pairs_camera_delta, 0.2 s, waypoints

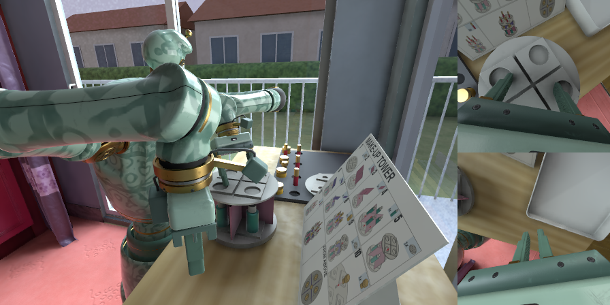R -47 146 335, 3 93 37, 26 35 -90, 17. L 32 71 677, 25 96 -10, -89 19 -41, 82. Base. Camera 469, -4 -93 -37

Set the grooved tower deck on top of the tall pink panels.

R: position x=+0 y=+0 z=+0 | L: position x=+0 y=+5 z=+2 grip=-6 | base forward=+0 left=+0 turn_left=+0.0
